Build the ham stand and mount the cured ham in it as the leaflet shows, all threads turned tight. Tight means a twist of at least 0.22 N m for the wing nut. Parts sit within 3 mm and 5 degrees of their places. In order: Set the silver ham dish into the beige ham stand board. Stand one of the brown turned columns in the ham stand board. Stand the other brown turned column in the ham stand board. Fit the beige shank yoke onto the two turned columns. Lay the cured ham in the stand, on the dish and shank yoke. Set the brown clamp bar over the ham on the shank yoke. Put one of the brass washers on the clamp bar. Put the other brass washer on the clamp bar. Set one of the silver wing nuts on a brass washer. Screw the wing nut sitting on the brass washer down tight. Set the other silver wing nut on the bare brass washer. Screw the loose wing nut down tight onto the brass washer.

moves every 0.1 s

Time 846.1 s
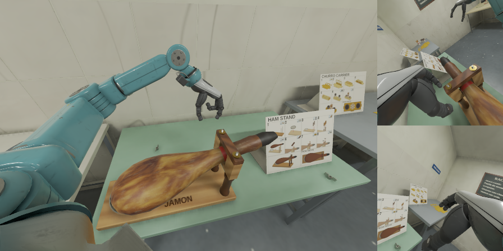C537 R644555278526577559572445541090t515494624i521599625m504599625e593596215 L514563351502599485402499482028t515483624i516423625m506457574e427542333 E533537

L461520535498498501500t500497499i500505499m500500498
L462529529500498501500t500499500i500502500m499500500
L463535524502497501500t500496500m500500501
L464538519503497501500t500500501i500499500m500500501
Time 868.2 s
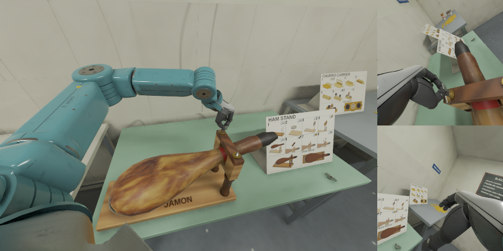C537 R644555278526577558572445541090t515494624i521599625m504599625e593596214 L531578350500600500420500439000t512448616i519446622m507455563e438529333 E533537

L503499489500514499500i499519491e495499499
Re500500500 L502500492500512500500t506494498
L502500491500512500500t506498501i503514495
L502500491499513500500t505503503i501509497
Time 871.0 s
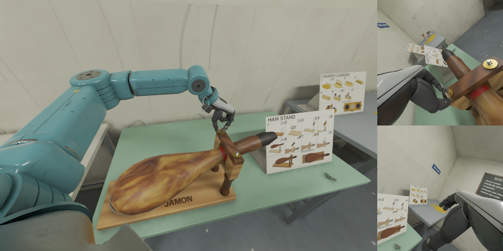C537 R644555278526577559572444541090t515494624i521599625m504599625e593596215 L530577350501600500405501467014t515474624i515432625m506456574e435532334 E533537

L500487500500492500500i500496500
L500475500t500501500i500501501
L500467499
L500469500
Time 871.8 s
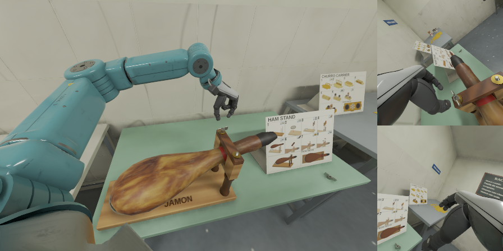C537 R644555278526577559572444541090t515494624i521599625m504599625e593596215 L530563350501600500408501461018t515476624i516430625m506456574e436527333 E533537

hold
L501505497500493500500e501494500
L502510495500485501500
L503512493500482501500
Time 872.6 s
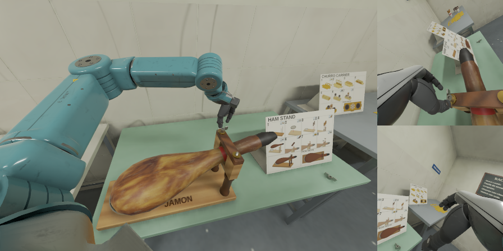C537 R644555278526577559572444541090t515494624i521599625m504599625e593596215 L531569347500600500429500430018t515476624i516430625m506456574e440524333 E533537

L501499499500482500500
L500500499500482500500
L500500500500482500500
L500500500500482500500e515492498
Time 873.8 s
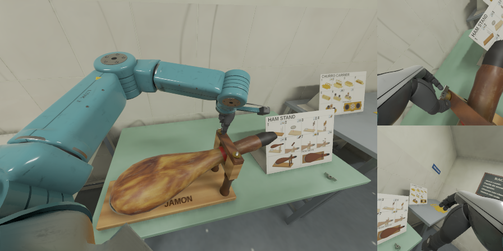C537 R644555278526577559572444541090t515494624i521599625m504599625e593596215 L531576347500600501486501401018t515476624i516430625m506456574e455523333 E533537

hold
hold
hold
Lt500496500i500505500
L500501500
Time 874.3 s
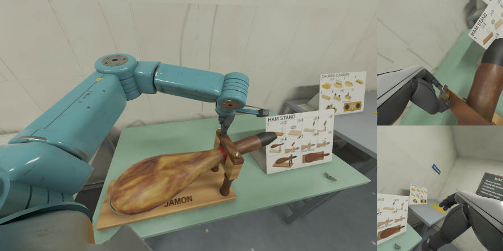C537 R644555278526577559572444541090t515494624i521599625m504599625e593596215 L531577347500600501485501401015t515474624i516432626m506456574e455523333 E533537

Lt500496500i500505500
Lt500496500i500505500
Lt500496500
Li500501500
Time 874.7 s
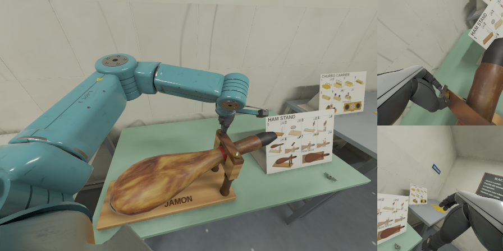C537 R644555278526577559572444541090t515494624i521599625m504599625e593596215 L531577347500600501485501401008t516469624i515436626m506456574e455523333 E533537

Lt500496499i501507498
Lt501489496i502515495m500500497
Lt501485495i503519493
Lm500500497
Lt501486495i503519493m500500497
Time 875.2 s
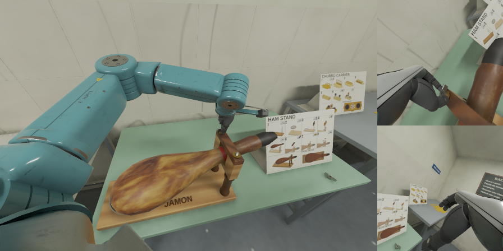C537 R644555278526577559572445541090t515494624i521599625m504599625e593596215 L531577348500600501486501401003t516465623i516439625m506456571e455524333 E533537

Lm500500497
L500500499499509500500m500500497
L500500499499525501500t501487496i503518494m500500497e478501502
L500500499500537500500t500488496i503517494m500500497
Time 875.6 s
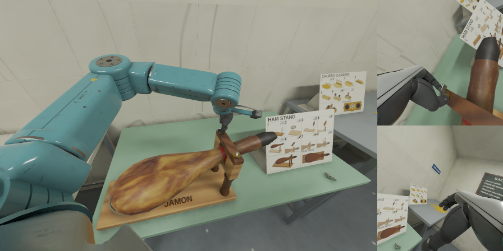C537 R644555278526577559572444541090t515494624i521599625m504599625e593596215 L531577348499600500464500407003t517465623i515439625m507456567e451524333 E533537

L500500498500541500500t499490497i503516495m500500497
L499500499500539500500t498492497i502513495m500500497e471506500
L500500499500536500500t496494498i502512496m500500497
L501500498499533499500t494495499i502511497m500499498
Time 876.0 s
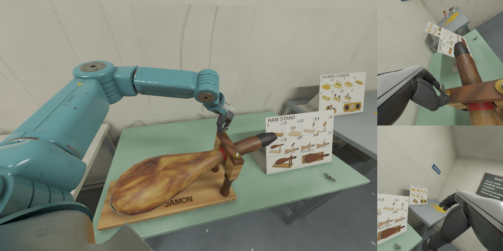C537 R645556278526577559572444541090t515494624i521599625m504599625e593597214 L531578348499600501425500434003t520465623i515438625m507456564e440527334 E533537

L502500497499532499500t494495498
L501500499500500500500t491494498i502512496
Lt494492498i502514496
hold
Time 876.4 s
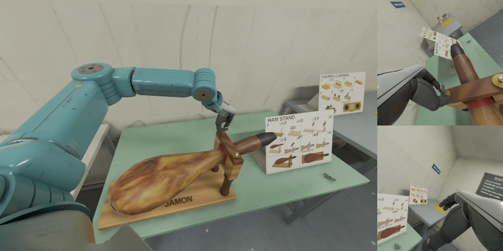C537 R644556278526577559572445541090t515494624i521599625m504599625e592597215 L531578349499600501419500441004t520466624i515439625m507455563e438528334 E533537

hold
Lt497490497
Lt497491497i502512496
L500500499500497500500t499496499i501506499
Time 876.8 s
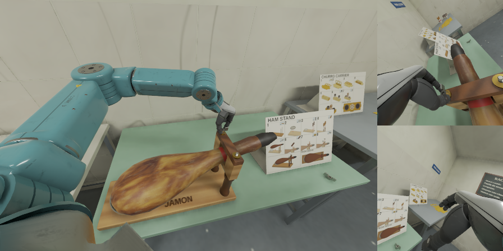C537 R645556278526577559572444541090t515494624i521599625m504599625e592597215 L531578349499600501419500442004t521466624i515439625m507455563e438528334 E533537

L500500499500492500500t500501500i499500500
L501500499500488500500i500499500
L501500500500487500500t500502500i500499500
L500492500500490500500t500502500i500498500
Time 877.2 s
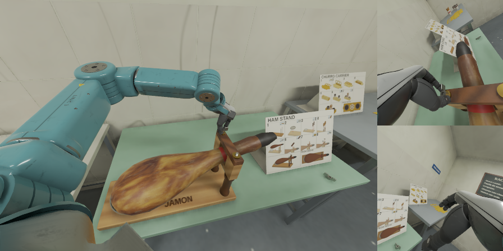C537 R645556278526577559572444541090t515494624i521599625m504599625e592597215 L531578348499600500430500429007t520468624i515437626m507455563e440528334 E533537

L500479500t500503500i500497500
L500469500t498507500i500493499m500500503e501484496
L500467500t497506500i500495499m500501507e502482496
L500476500t496504501m500501504
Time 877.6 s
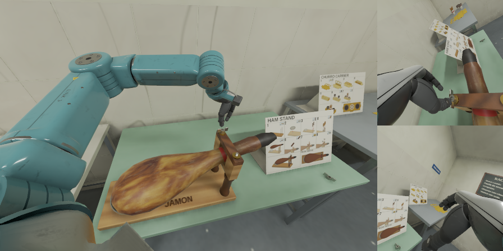C537 R645557278526577559572444541090t515494624i521599625m504599625e592597215 L531566349499600501431500427016t518474624i515431625m507456567e441523333 E533537

R500501500 L500489500t497502500i500499500m500501507
Lt498501500m500501504
Lm500501504
Lt499500500m499500502
L500502500500498500500m499500502
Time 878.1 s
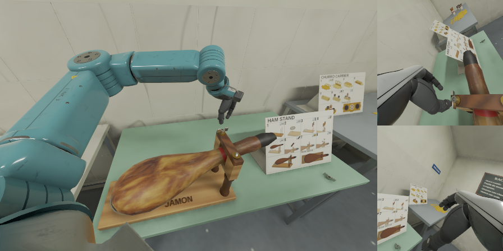C537 R645557278526577559572444541090t515494624i521599625m504599625e592597214 L531565348499600500431500427017t516476624i515431625m507457572e441522333 E533537

L501511500500493500500
L501518499500487499500
L501514499500483499500
L500506500500482500500m500499501
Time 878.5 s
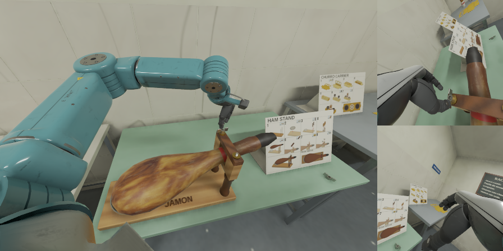C537 R645557278526577559572445541090t515494624i521599625m504599625e592597214 L531570348500600500444500417017t515475624i515431625m506457574e444523333 E533537

L500504500500483500500
L500509500500486500500
L500519500500492500500e509503500
L500524500
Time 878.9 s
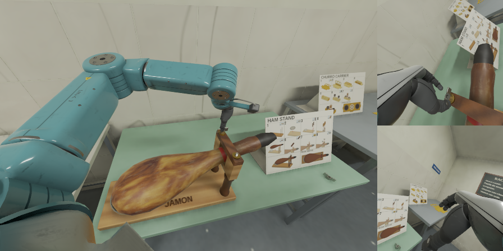C537 R645557278526577559572444541090t515494624i521599625m504599625e592597214 L531574348500600500461500408017t515475624i515431625m506456574e448523333 E533537

L500517499
hold
L500500500
hold
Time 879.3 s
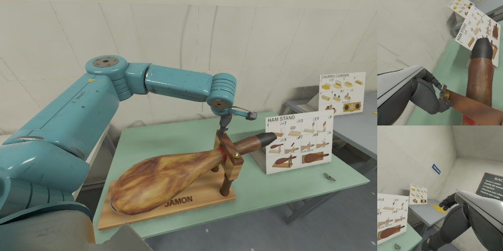C537 R645556278526577559572444541090t515494624i521599625m504599625e592597215 L531578348500600500462500408017t515475624i515431625m506456574e448524334 E533537

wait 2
Lt500497500i500502500
Lt500495500i500504500
hold
L500501500t500496500i500504500
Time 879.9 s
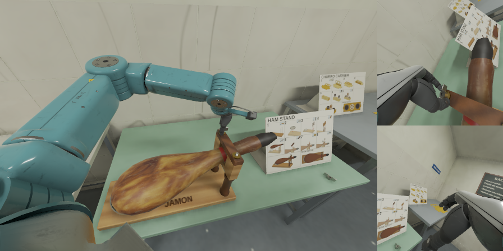C537 R645556278526577559572444541090t515494624i521599625m504599625e592597214 L531578348500600500461500408011t516471624i516434625m506456574e448524334 E533537

Lt500496500i500504500
Li500504500
Lt500498499i500503499
Lt501488496i502513496m500500497
Lt502481493i503519493
Lt502478492i504521492m500500497
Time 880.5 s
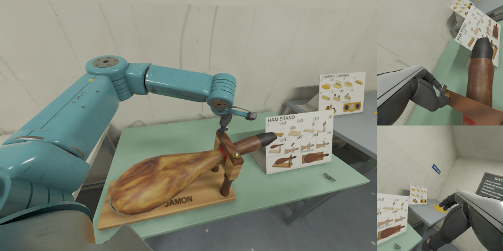C537 R645556278526577559572445541090t515494624i521599625m504599625e592597214 L531578348500600500461500408003t516466623i516439625m506456572e448524334 E533537

Lt502477491i504522491m500500497
Lt501482493i502518493m500500497
L500500500500500500500t500485495i497514495m500500497
L502500499t499483494i496517493m500500497
